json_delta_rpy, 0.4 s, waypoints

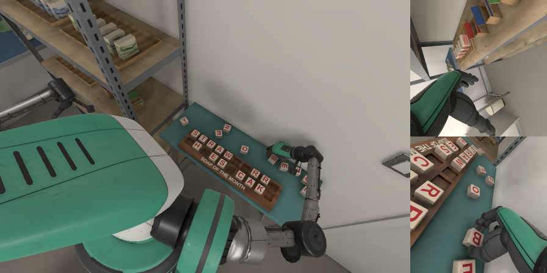R 492 -410 31, 8 -2 -100, 39 92 1, 33, tips 15 19 125, 24 67 126, 6 67 126, -10 40 66, -21 39 59. L 266 546 220, -43 57 -70, -90 -35 27, 96, tips 15 12 123, 21 -106 124, 4 -106 125, -13 -107 122, -28 -104 102. Base. Camera -17 -186 879, 50 14 -85, 35 -94 5

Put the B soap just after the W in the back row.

{"right": {"position": {"x": -2.2, "y": 4.2, "z": 40.9}, "rotation": {"roll": -0.1, "pitch": 0.0, "yaw": 3.0}, "grip": 0.17, "thumb": {"thumb_x": 1.2, "thumb_y": 18.3, "thumb_z": -3.1}, "index": {"index_x": -1.2, "index_y": -8.2, "index_z": -2.5}, "middle": {"middle_x": -0.8, "middle_y": -6.1, "middle_z": -2.7}, "ring": {"ring_x": 0.0, "ring_y": 0.0, "ring_z": -5.0}, "little": {"little_x": 0.9, "little_y": 0.0, "little_z": -3.3}}, "left": {"position": {"x": -0.1, "y": 0.1, "z": 0.1}}, "base": {"forward": 0.1, "left": 0.0, "turn_left": 0.0}}
